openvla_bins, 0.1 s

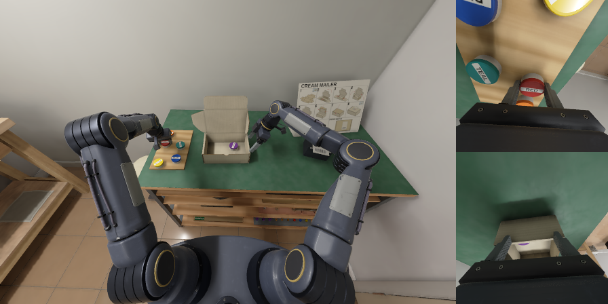R 120 -47 789, -44 59 68, -2 75 -66, 89. L -354 -53 864, -5 34 94, -99 11 -9, 48. Base. Camera 655, 0 -65 -76

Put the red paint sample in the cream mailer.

128 128 128 128 128 128 208 129 123 118 129 129 129 89 128 128 128
